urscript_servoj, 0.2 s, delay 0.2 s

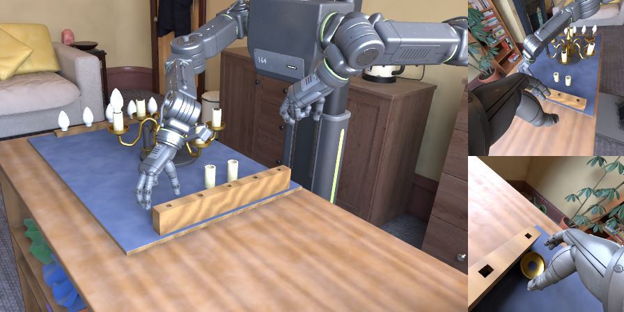R joints 75 -9 -96 44 51 -50 69, 638 134 59, -1 17 -99, 100 7 0, 73, tips 13 -3 105, 20 82 105, 6 82 105, -8 34 55, -18 33 50. L joints 131 83 -129 108 -53 73 160, 396 314 249, -40 -17 -90, -65 74 14, 37, tips 12 -14 105, 20 -64 106, 5 -64 106, -9 -34 55, -18 -33 50. Torso joints 704. Base. Camera 1094 820 521, -64 -65 -40, -73 69 4
servoj([1.3057, -0.1589, -1.6771, 0.7757, 0.8983, -0.8640, 1.2072]) # right
rq_move(25) # right
set_thumb([0.013, -0.003, 0.105]) # right
set_index([0.020, 0.082, 0.105]) # right
set_middle([0.006, 0.082, 0.105]) # right
set_ring([-0.008, 0.034, 0.055]) # right
set_little([-0.018, 0.033, 0.050]) # right
servoj([2.2925, 1.4424, -2.2445, 1.8808, -0.9206, 1.2729, 2.7900]) # left
rq_move(138) # left
set_thumb([0.012, -0.014, 0.105]) # left
set_index([0.020, -0.064, 0.106]) # left
set_middle([0.005, -0.064, 0.106]) # left
set_ring([-0.009, -0.034, 0.055]) # left
set_little([-0.018, -0.033, 0.050]) # left
set_torso([0.704])
set_base([0.000, 0.000, 0.0000])

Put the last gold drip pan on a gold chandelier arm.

servoj([1.2299, -0.2244, -1.6408, 0.6358, 0.8515, -0.8058, 1.1535]) # right
rq_move(49) # right
set_thumb([0.013, 0.000, 0.105]) # right
set_index([0.020, 0.077, 0.105]) # right
set_middle([0.006, 0.077, 0.105]) # right
set_ring([-0.009, -0.033, 0.055]) # left
set_base([0.000, 0.000, 0.0002])
